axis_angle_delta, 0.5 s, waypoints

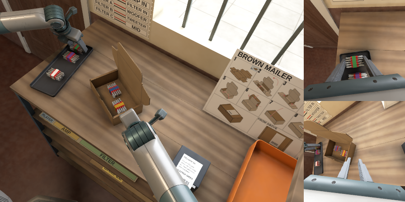R 586 48 122, 30 51 -81, 6 -85 -52, 30. L 635 591 24, 32 19 -93, 50 -87 0, 69. Base. Camera 334 -271 888, 40 39 -83, 79 -60 10

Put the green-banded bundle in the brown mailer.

right position: 0.0 0.0 0.0
left position: 0.4 -5.4 5.9; rotation: -0.01 -0.01 -1.00 9.1; gripper: 5.7
base: 0.0 0.0 0.0
